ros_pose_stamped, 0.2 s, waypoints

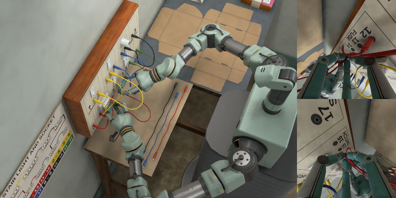R 619 29 204, 70 59 -40, -71 58 -39, 7, tips 0 -13 147, 11 3 144, -9 3 143. L 617 107 203, 71 -66 -24, 70 67 25, 8, tips 0 13 147, 12 -5 145, -9 -4 144. Base. Camera 155 766 1660, 20 -45 -87, -91 -41 0
right_pose: {position: {x: 0.6185, y: 0.0295, z: 0.2037}, orientation: {x: -0.451, y: 0.703, z: 0.069, w: 0.545}}
right_gripper: {position: 0.0072}
right_thumb: {thumb_x: 0.0000, thumb_y: -0.0131, thumb_z: 0.1466}
right_index: {index_x: 0.0114, index_y: 0.0032, index_z: 0.1442}
right_middle: {middle_x: -0.0094, middle_y: 0.0031, middle_z: 0.1431}
left_pose: {position: {x: 0.6175, y: 0.1067, z: 0.2032}, orientation: {x: 0.380, y: 0.690, z: -0.151, w: 0.598}}
left_gripper: {position: 0.0082}
left_thumb: {thumb_x: 0.0000, thumb_y: 0.0132, thumb_z: 0.1467}
left_index: {index_x: 0.0116, index_y: -0.0054, index_z: 0.1447}
left_middle: {middle_x: -0.0094, middle_y: -0.0038, middle_z: 0.1436}
base: {forward: 0.0000, left: 0.0000, turn_left: 0.000}

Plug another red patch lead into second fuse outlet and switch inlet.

right_pose: {position: {x: 0.6218, y: 0.0308, z: 0.2052}, orientation: {x: -0.453, y: 0.705, z: 0.069, w: 0.541}}
right_gripper: {position: 0.0000}
right_thumb: {thumb_x: 0.0000, thumb_y: -0.0135, thumb_z: 0.1464}
right_index: {index_x: 0.0021, index_y: 0.0019, index_z: 0.1399}
right_middle: {middle_x: -0.0012, middle_y: 0.0024, middle_z: 0.1392}
left_pose: {position: {x: 0.6208, y: 0.1068, z: 0.2037}, orientation: {x: 0.375, y: 0.693, z: -0.152, w: 0.597}}
left_gripper: {position: 0.0000}
left_index: {index_x: 0.0042, index_y: -0.0050, index_z: 0.1415}
left_middle: {middle_x: -0.0021, middle_y: -0.0035, middle_z: 0.1402}
base: {forward: 0.0001, left: 0.0001, turn_left: 0.000}
